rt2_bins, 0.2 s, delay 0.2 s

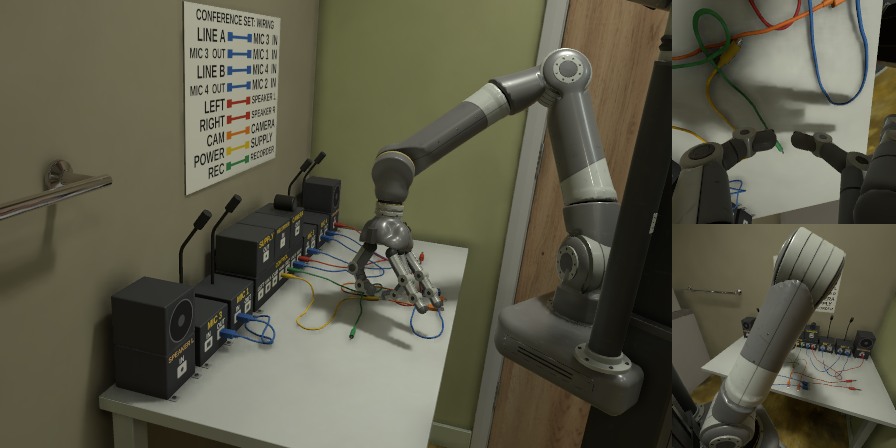R 369 285 64, -13 15 -98, -96 -26 8, 17, tips 0 -21 158, 30 125 157, 0 19 160, -30 122 159. Camera -430 1059 574, 74 -60 -30, -61 -79 7

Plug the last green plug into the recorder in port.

0 128 128 128 128 128 128 226 128 128 128 128 128 128 128 128 128 128 128 128
